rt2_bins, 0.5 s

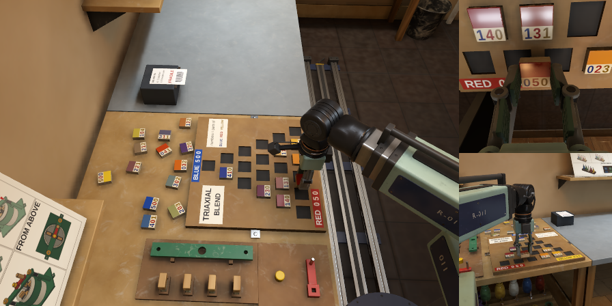R 414 -310 57, 0 0 -100, 0 -100 0, 35. Base. Camera 595 210 842, 2 -60 -80, -100 -4 0

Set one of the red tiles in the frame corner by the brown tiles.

0 128 128 128 128 128 128 186 128 171 128
